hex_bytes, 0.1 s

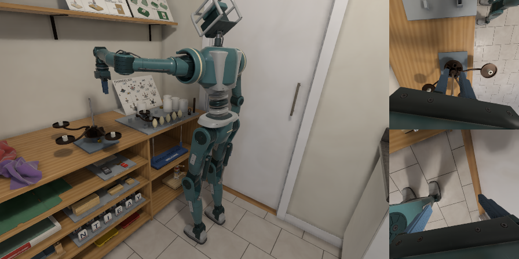R 312 939 1560, 0 100 0, 66 0 75, 110. L -498 313 1196, -1 100 1, 59 1 -81, 25. Base. Camera 1421, 2 41 91, 100 -5 0

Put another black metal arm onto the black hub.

80080080080080080000091D76D8A57F87F5924C5E800800800
